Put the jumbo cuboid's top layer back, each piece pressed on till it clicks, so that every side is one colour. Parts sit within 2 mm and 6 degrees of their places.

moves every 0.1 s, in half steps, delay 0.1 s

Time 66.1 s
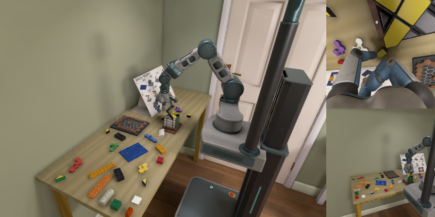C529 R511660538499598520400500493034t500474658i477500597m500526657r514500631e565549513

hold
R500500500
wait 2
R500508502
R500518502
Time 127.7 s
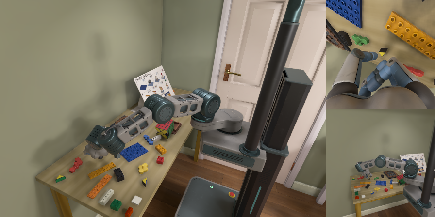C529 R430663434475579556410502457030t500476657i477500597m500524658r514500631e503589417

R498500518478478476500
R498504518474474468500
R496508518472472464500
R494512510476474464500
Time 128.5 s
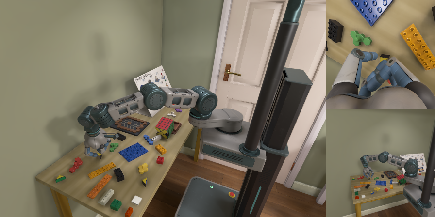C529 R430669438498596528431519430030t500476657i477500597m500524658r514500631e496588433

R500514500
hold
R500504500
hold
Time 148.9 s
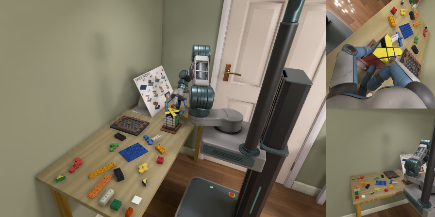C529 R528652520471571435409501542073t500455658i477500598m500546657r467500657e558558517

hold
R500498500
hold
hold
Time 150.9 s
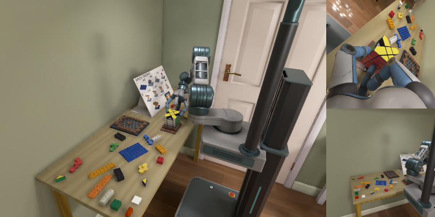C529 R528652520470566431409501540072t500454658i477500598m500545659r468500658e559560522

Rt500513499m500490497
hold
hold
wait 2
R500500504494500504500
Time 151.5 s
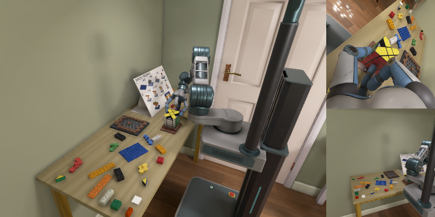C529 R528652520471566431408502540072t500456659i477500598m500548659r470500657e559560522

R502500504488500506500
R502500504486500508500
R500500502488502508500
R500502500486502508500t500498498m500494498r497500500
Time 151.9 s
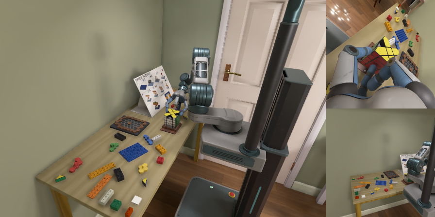C529 R529652521469559426408501540073t500457659i477500598m500548659r469500657e561564529

R500502500484502508500t500496496m500491497r496500500
R500502500486500508500t500496495m500489497r494500500
R502502498488500508500t500498496m500487497r494500501
Rt500501499m500485497r497500501
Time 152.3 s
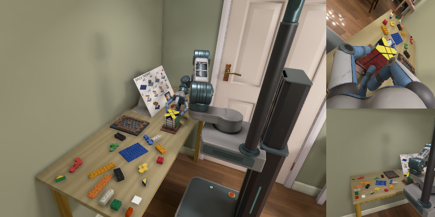C529 R528653520466550420408500540074t500452654i477500598m500544657r465500657e564568537

R502500500t500505502m500485496r500500501
hold
Rt500504503m500501500r506500499
Rt500506504r507500499
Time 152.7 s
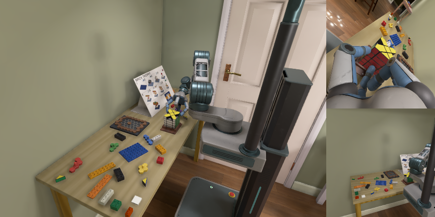C529 R528652520466549420408500539072t500453657i477500598m500544658r465500658e564569538

Rt500488501m500513500r488500501
Rt500480498m500514500r488500501
Rt500486497m500514500r488500501
Rt500494498m500509499r488500500
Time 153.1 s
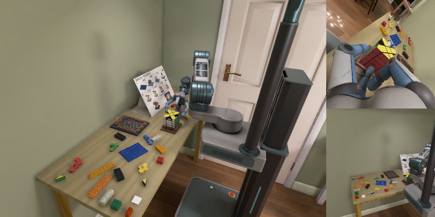C529 R529653520465549420408500540100t500438657i477500598m500557658r457500659e564569538

Rt500503500m500502500r488500500
Rt500503501m500498500r488500500
Rt500503501m500497500r489500499
Rr491500499
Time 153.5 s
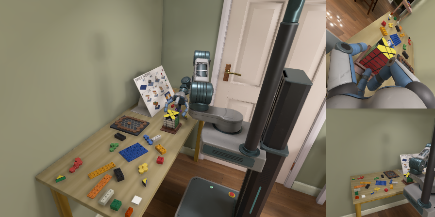C529 R529653520465549420408500540099t500441657i477500598m500559658r444500659e564569538

Rt500501500
hold
hold
R498496498506500496500
R498492496512500494500
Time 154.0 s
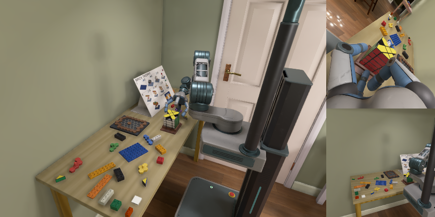C529 R529653520465549420408500540097t500442657i477500598m500558657r438500658e564568537

R496490490518500492500
R494492488522500490500
R494496486524502488500
R494498486526502488500e479468414
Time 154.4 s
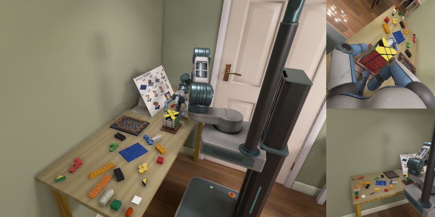C529 R528651519468562428409501541097t500442657i477500598m500558657r438500658e560560523

R494500488526500488500e479472416
R494500488526500488500e481472418
R494502490526500488500
R496502490526500486500
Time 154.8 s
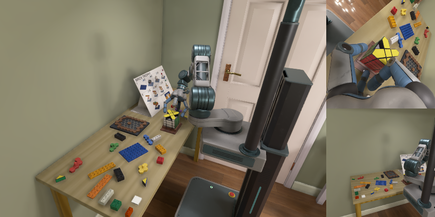C529 R527652516473576441409500542097t500442657i477500598m500558657r438500658e556554505

R494502490526500486500
R494502488526502488500
R494502488526502488500
R494504488526500486500
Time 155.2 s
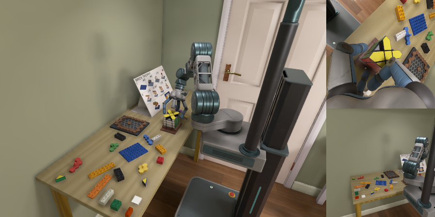C529 R526653515480588457410500543097t500442657i477500598m500558657r438500658e554549490

R494504490526500486500
R494504488524502488500
R494506488524500488500
R494508486520500490500
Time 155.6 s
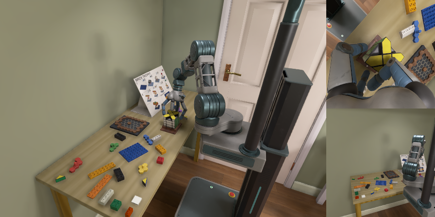C529 R525654512488596474410500543097t500442657i477500598m500558657r438500658e552545477

R492510486512500494500
R494510490
R496506494
hold
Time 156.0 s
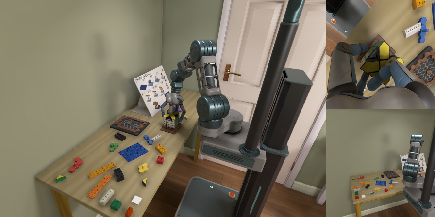C529 R524656510491598481410500543097t500442657i477500598m500558657r438500658e552544474

hold
hold
Rt500512500m500489500
Rt500513500m500487500
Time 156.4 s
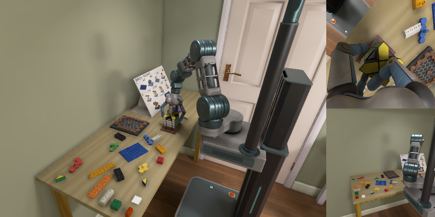C529 R524656510491598481410500543097t500442657i477500598m500558658r438500658e552544474

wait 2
Rm500496500
Rt500503500m500494500
Rt500504500m500492499
Rm500490498
Rt500505500m500489498
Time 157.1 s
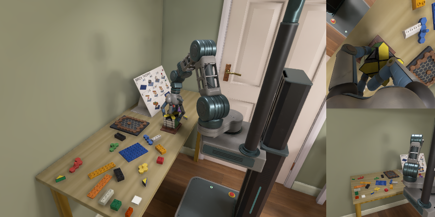C529 R524656510491598481410500543074t500454658i477500598m500547658r438500658e552544474

Rm500488497
hold
hold
R502498502496498502500
R502494504492496504500
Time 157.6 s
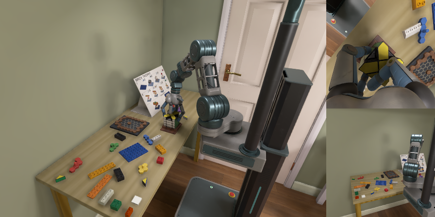C529 R524656510491598480410501543073t500454658i477500598m500546658r438500658e552545474

R502492506490498506500
R502490504488500506500
R502492504488500506500
R502496506490500506500
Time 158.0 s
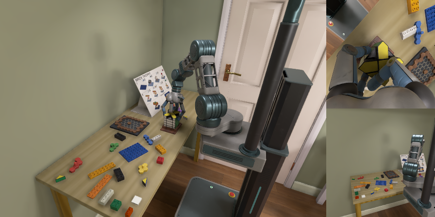C529 R524654511488595472409500542073t500453659i477500598m500545657r438500658e552545479

R502498504490500504500
R502498504492500504500
hold
hold
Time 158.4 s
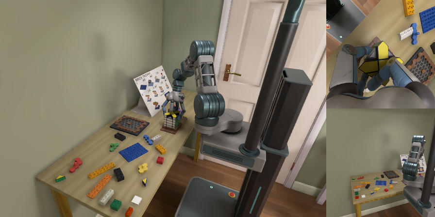C529 R524654512485593467409500542073t500453659i477500598m500545657r438500658e552546483

hold
R500502502498500500500
R500504502496498498500
R500506504494498498500
R500508504494500500500
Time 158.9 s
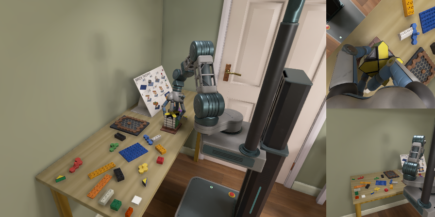C529 R524655512486593466409501541073t500453659i477500598m500545657r438500658e552547484

R502508504494500502500
R502506504494500504500
R502508504
R502508504496500502500
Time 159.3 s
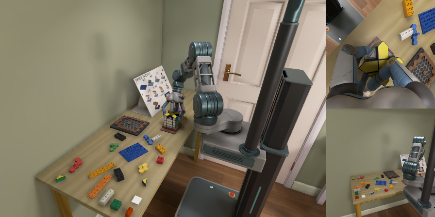C529 R524657513485591461409502541073t500453659i477500598m500545657r438500658e552549489

R502504502496500502500
R502502502
hold
hold
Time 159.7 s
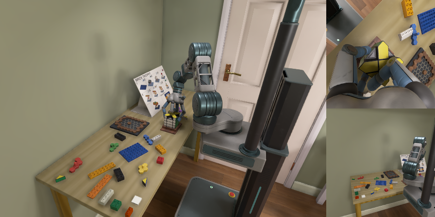C529 R525658513484590459409502541073t500453659i477500598m500545657r438500658e552550491

hold
Rt500486499m500512500
Rt500479499m500513500
Rt500479498m500514500
R500502498t500496499m500507500
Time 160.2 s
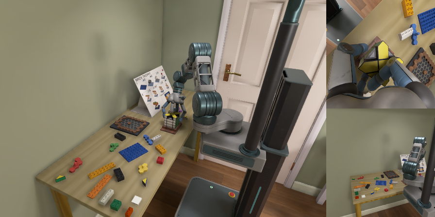C529 R525658513484590459409502541101t500435658i477500598m500556657r438500658e552550491

Rt500508500m500499500
R500500500t500512501m500496500
hold
Rt500504500
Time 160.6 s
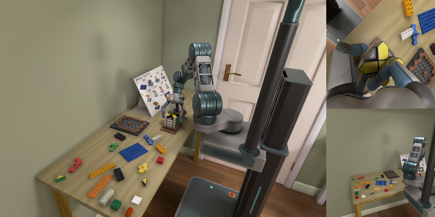C529 R525658513484590459409502541092t500444658i477500598m500555657r438500658e552550491

hold
hold
R500488500t500501500
R500474500
R504454502500508500500
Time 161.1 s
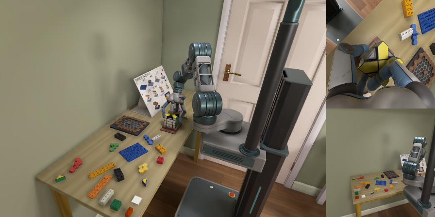C529 R525656513484590460409502541089t500446658i477500598m500554657r438500658e552549490

R510440506502518500500
R522438516506538502500
R534446524510558502500
R542460530510568500500e536474446
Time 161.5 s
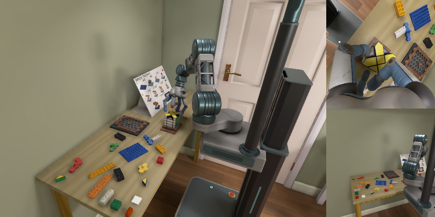C529 R528645516476591467419500559089t500447658i477500598m500554657r438500658e557542481

R542474530510570498500e526478448
R540484530512572496500e512476452
R540490532512572496500e500476454
R538496530510572494500e492480458
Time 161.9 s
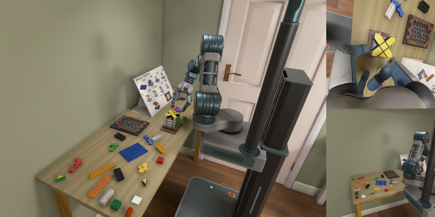C529 R536639523466594491459494591089t500447658i477500598m500554657r438500658e561537471

R538502530510572492500
R536510530508572490500
R536514530508572490500
R532518530506570490500
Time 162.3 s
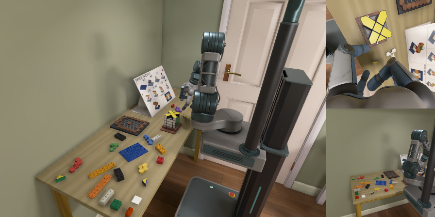C529 R544641530472595514511489599089t500447658i477500598m500554657r438500658e559535464

R530522528504566488500
R526526526504558490500
R522530522502548492500
R514532514502538492500
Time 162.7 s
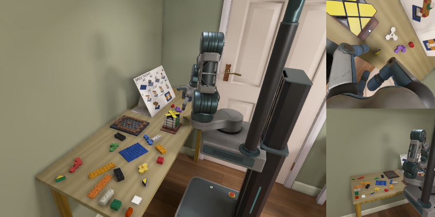C529 R551646536488596526553484583089t500447658i477500598m500554657r438500658e558535467

R506532508502530494500
R500526500500520496500
R498518498500514498500
R498510500
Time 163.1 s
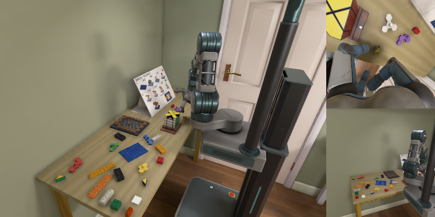C529 R552652538497596528567481571089t500447658i477500598m500554657r438500658e556536471

hold
hold
hold
Rt500517501m500490501r514500500
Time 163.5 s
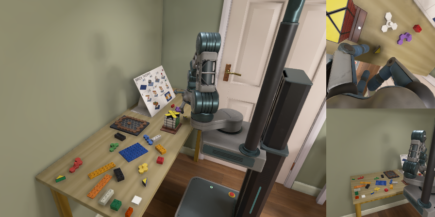C529 R552653538498596528569481570089t500447658i477500598m500554657r438500658e556536471

Rt500515502m500493502r506500503
Rt500516501m500493502r516500499
Rt500517499m500492501r516500498
Rt500514498m500490500r516500497
